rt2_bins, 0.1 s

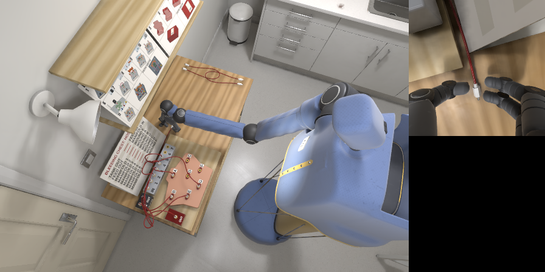R 865 -146 840, 1 4 -100, 95 -33 0, 26, tips 0 -25 159, 15 23 160, -15 23 160. Base. Camera 389 439 2438, 14 -35 -93, -93 -37 0

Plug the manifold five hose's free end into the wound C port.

0 128 128 126 128 128 128 211 128 128 128 128 128 128 128 128 128 128 128 128
